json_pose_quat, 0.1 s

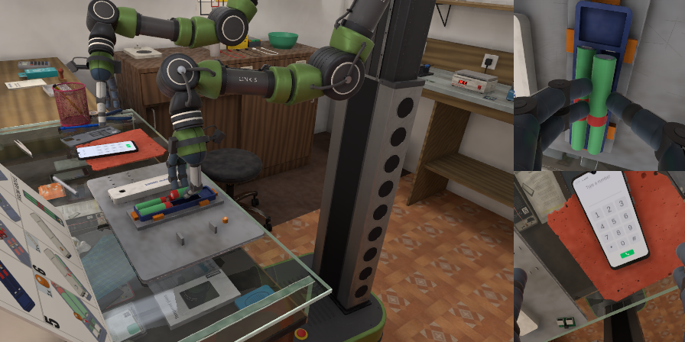R 672 -162 134, 3 1 -100, -29 -96 -2, 126, tips 0 -75 146, 12 74 147, -12 74 147. L 572 185 63, 8 -18 -98, -17 97 -19, 12, tips 0 14 145, 12 -14 146, -12 -15 147. Base. Camera 762 871 488, -41 -78 -47, -89 45 5
{"right": {"position": [0.672, -0.162, 0.134], "rotation": [0.008, -0.989, 0.148, -0.013], "gripper": 0.126, "thumb": [0.000, -0.075, 0.146], "index": [0.012, 0.074, 0.147], "middle": [-0.012, 0.074, 0.147]}, "left": {"position": [0.572, 0.185, 0.063], "rotation": [0.033, -0.090, 0.991, -0.091], "gripper": 0.012, "thumb": [0.000, 0.014, 0.145], "index": [0.012, -0.014, 0.146], "middle": [-0.012, -0.015, 0.147]}, "base": [0.000, 0.000, 0.000]}

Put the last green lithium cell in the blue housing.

{"left": {"position": [0.572, 0.186, 0.062], "rotation": [0.036, -0.087, 0.990, -0.101], "gripper": 0.000, "thumb": [0.000, 0.001, 0.139], "index": [0.012, -0.004, 0.142], "middle": [-0.012, -0.004, 0.142]}}
